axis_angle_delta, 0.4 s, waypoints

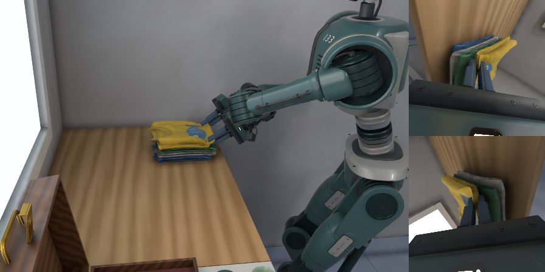R 517 -208 76, 72 42 -55, -52 -20 -83, 7. L 461 -78 75, 81 16 -56, 52 22 82, 7. Base. Camera 174 1344 716, 20 -90 -40, -97 -23 2

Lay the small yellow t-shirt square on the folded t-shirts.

right position: 0.1 0.0 -0.1; rotation: 0.42 0.71 -0.57 0.1; gripper: 2.2
left position: 0.1 0.0 0.0; rotation: 0.27 0.57 0.77 0.1; gripper: 2.2
base: 0.0 0.0 0.0
